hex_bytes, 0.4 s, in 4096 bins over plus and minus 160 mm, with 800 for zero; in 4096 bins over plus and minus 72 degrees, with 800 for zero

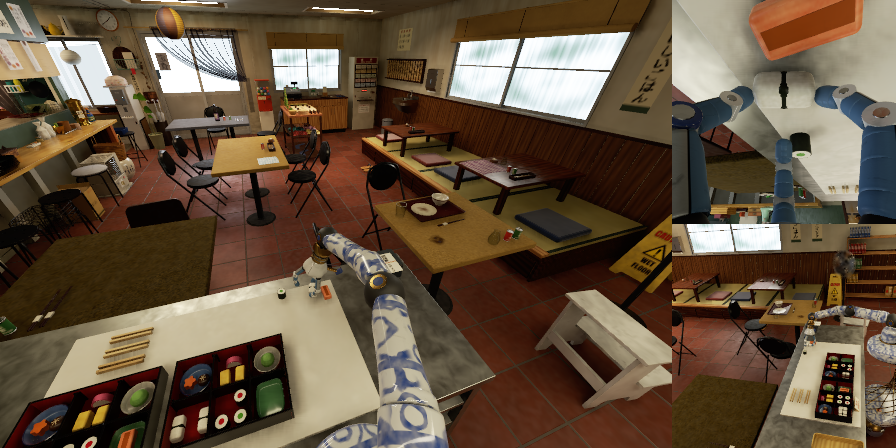R -111 752 703, -33 94 1, -48 -16 -86, 62, tips 0 -39 147, 34 19 147, -34 20 146. Base. Camera 1597, 0 55 84, 100 0 0

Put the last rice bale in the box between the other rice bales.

800800800800800800B3080082F7F77CC7DE7EB82F7E37F4800800800
